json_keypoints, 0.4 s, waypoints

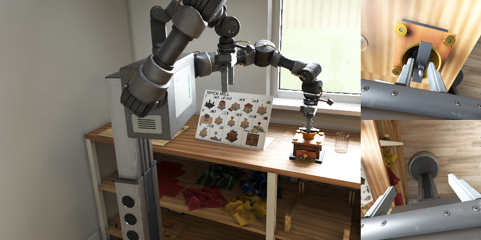R 316 -20 468, 0 0 -100, 0 -100 0, 110. L 628 421 152, -1 0 -100, -17 -99 0, 30. Base. Camera 544 -1212 755, -32 89 -33, 95 31 -6
{"right": {"points": [315.8, -20.5, 587.5, 315.8, 44.5, 467.6, 315.7, -85.5, 467.5]}, "left": {"points": [628.3, 420.6, 272.0, 623.3, 396.0, 152.0, 631.8, 445.1, 151.9]}, "base": [0.0, 0.0, 0.000]}

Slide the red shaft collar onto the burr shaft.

{"right": {"points": [316.3, -20.4, 587.4, 316.2, 44.7, 467.5, 316.1, -85.3, 467.4]}, "left": {"points": [628.4, 420.5, 279.3, 622.9, 393.5, 159.4, 632.2, 447.3, 159.3]}, "base": [-0.1, 0.0, 0.000]}
